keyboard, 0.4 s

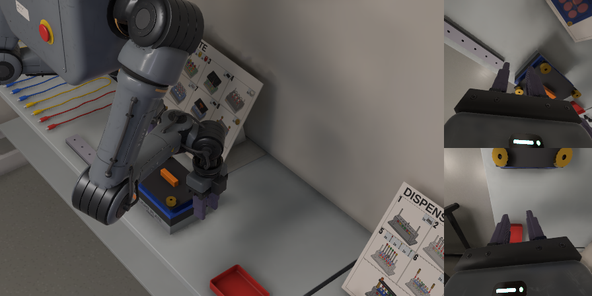R 15 1239 1251, 0 100 0, 63 0 78, 36. L -152 1237 1510, 0 100 0, 93 0 -37, 36. Base. Camera 1381, 3 64 77, 100 -4 0

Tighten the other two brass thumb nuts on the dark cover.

R> d14 f6 s9 q6 L> a44 f3 w17 q27
